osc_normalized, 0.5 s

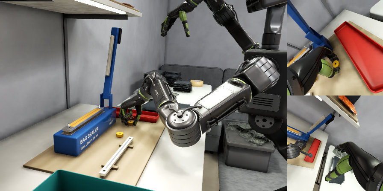R 422 72 408, 0 0 -100, 100 0 0, 96, tips 15 -12 123, 21 106 124, 4 106 125, -13 107 122, -28 104 102. L 526 254 23, 1 0 -100, -97 -22 0, 20, tips 15 -30 124, 24 -65 125, 6 -64 125, -10 -43 56, -22 -42 51. Base. Camera 39 1050 385, 46 -85 -25, -87 -48 4

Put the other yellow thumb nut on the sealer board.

[0.000, 0.000, 0.000, 0.000, 0.000, 0.000, -1.00, 0.000, 0.000, 0.000, 0.000, 0.000, 0.000, 0.000, 0.000, 0.000, 0.000, 0.000, 0.000, 0.000, 0.000, 0.000, -0.001, 0.000, 0.028, 0.000, 0.000, 0.000, -0.32, 0.000, 0.170, 0.000, 0.004, -0.123, 0.004, 0.000, -0.130, 0.003, 0.002, 0.007, 0.036, -0.001, 0.004, 0.026, 0.000, 0.000, 0.000]
